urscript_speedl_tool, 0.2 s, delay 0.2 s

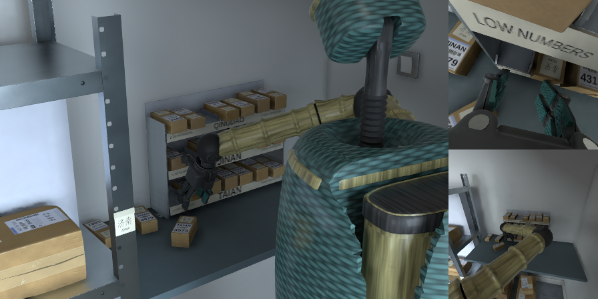R -108 839 1778, -27 89 38, 81 0 59, 62. Base. Camera 910, 0 35 94, 100 1 0

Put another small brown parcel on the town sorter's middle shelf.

speedl(in_tool([-0.054, -0.005, -0.071, 0.00, 0.00, 0.00]), a=5)
rq_move(88)
set_base([0.000, 0.000, 0.00])
